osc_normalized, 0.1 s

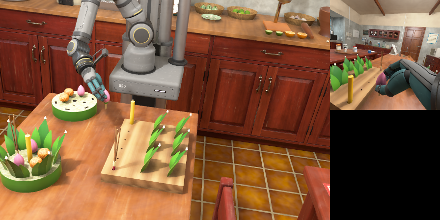R 449 -42 128, 24 67 -70, 95 0 32, 22, tips 13 22 105, 18 57 105, 4 55 106. Camera 1451 230 678, -87 -6 -49, -12 99 9

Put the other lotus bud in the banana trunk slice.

[-0.059, -0.125, 0.005, 0.000, -0.002, -0.054, 0.82, 0.000, 0.000, 0.000, 0.000, 0.000, 0.000, 0.000, 0.000, 0.000]
